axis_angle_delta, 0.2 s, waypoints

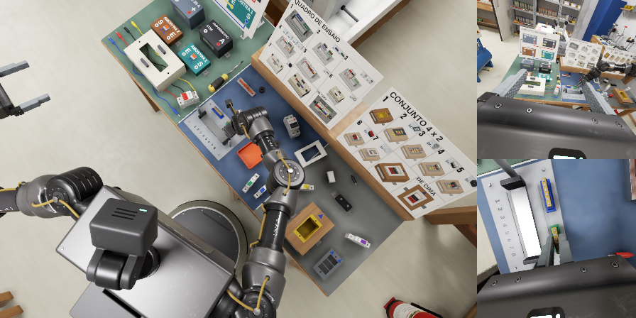R 550 123 906, 10 33 -94, 97 -25 1, 11. L 236 552 1363, 90 -33 -29, -34 -94 0, 110. Base. Camera 218 -131 2184, 17 12 -98, 55 -83 0

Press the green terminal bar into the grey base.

right position: -0.1 -0.1 -0.2; rotation: -0.31 -0.94 -0.15 3.2; gripper: 0.0
left position: 0.0 0.0 0.0
